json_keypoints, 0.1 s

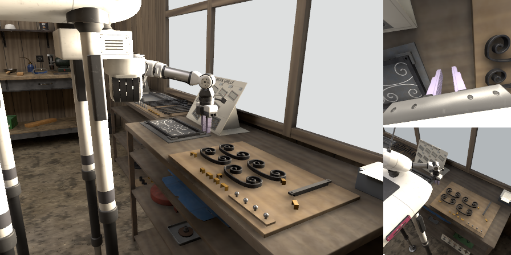R 634 103 67, 1 0 -100, 1 -100 0, 24. Base. Camera -26 -930 434, 47 84 -28, 87 -49 1
{"arm": {"points": [633.5, 103.2, 187.0, 634.1, 124.7, 67.0, 634.7, 81.0, 67.1]}, "base": [0.0, 0.0, 0.000]}

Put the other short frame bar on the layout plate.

{"arm": {"points": [639.8, 47.9, 186.9, 640.5, 69.3, 66.8, 640.7, 25.6, 67.0]}, "base": [-0.1, 0.0, 0.000]}
